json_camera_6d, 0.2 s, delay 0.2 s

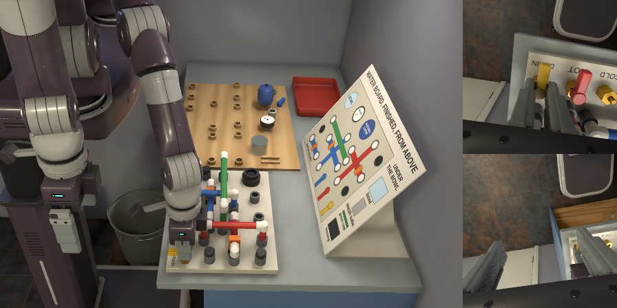R -254 112 767, -4 77 63, -1 -63 77, 94. L -98 203 972, -4 77 64, 0 -64 77, 17. Base. Camera 828, 4 -77 -63
{"right": {"position": [-0.254, 0.112, 0.767], "rotation": [-0.999, -0.024, -0.029, -0.007, -0.634, 0.773], "gripper": 0.094}, "left": {"position": [-0.098, 0.203, 0.972], "rotation": [-0.999, -0.028, -0.024, 0.000, -0.640, 0.768], "gripper": 0.017}, "base": [0.000, 0.000, 0.000]}

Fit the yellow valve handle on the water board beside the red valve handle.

{"right": {"position": [-0.254, 0.112, 0.767], "rotation": [-0.999, -0.025, -0.030, -0.007, -0.634, 0.773], "gripper": 0.094}, "left": {"position": [-0.098, 0.203, 0.972], "rotation": [-0.999, -0.028, -0.024, 0.000, -0.642, 0.767], "gripper": 0.037}, "base": [0.000, 0.000, 0.000]}
